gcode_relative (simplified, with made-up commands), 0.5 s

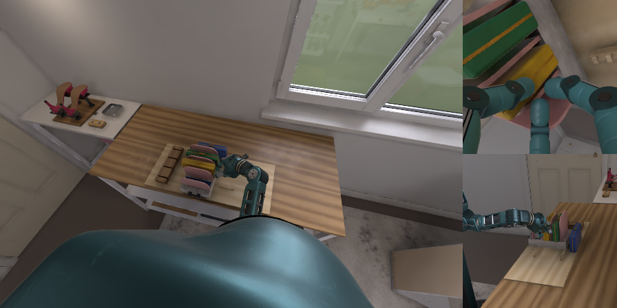R 404 259 881, -15 62 -77, -75 -57 -32, 12, tips 0 -15 153, 12 7 152, -12 7 152. Base. Camera 93 32 1593, 50 26 -83, 45 -89 0

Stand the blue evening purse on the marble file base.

G91 G1 X7.9 Y-16.0 Z3.2 A0.0 B0.0 C0.0 S35.7
M100 (thumb) 0.0 -13.3 -0.9
M100 (index) 11.9 7.3 -0.1
M100 (middle) -12.1 7.4 -0.1
